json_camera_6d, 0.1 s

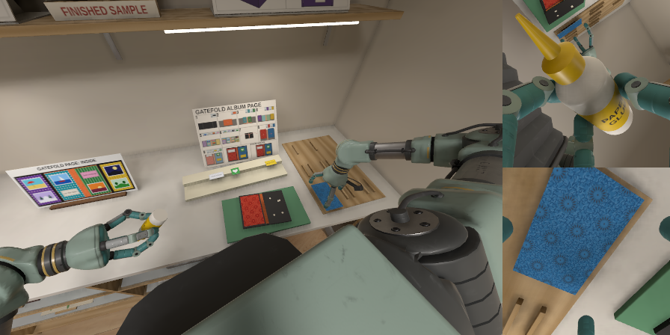R 329 103 738, -1 66 75, -97 19 -17, 131, tips 0 -74 147, 64 36 146, -64 37 146. L -255 158 431, 80 -14 58, -48 -73 49, 35, tips 0 34 146, 18 -11 144, -17 -13 144. Base. Head -29 49. Camera 685, 0 -66 -75
{"right": {"position": [0.329, 0.103, 0.738], "rotation": [0.255, 0.730, -0.634, -0.967, 0.189, -0.172], "gripper": 0.131, "thumb": [0.000, -0.074, 0.147], "index": [0.064, 0.036, 0.146], "middle": [-0.064, 0.037, 0.146]}, "left": {"position": [-0.255, 0.158, 0.431], "rotation": [-0.356, 0.665, 0.656, -0.475, -0.734, 0.486], "gripper": 0.035, "thumb": [0.000, 0.034, 0.146], "index": [0.018, -0.011, 0.144], "middle": [-0.017, -0.013, 0.144]}, "base": [0.000, 0.000, 0.000], "head": [-0.498, 0.850]}

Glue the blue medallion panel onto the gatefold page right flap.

{"right": {"position": [0.329, 0.119, 0.756], "rotation": [0.268, 0.727, -0.632, -0.964, 0.199, -0.179], "gripper": 0.131, "thumb": [0.000, -0.074, 0.146], "index": [0.064, 0.036, 0.146], "middle": [-0.064, 0.037, 0.146]}, "left": {"position": [-0.255, 0.158, 0.431], "rotation": [-0.356, 0.665, 0.657, -0.475, -0.734, 0.485], "gripper": 0.020, "thumb": [0.000, 0.004, 0.133], "index": [0.014, 0.005, 0.139], "middle": [-0.010, 0.008, 0.136]}, "base": [0.000, 0.000, 0.000], "head": [-0.498, 0.850]}
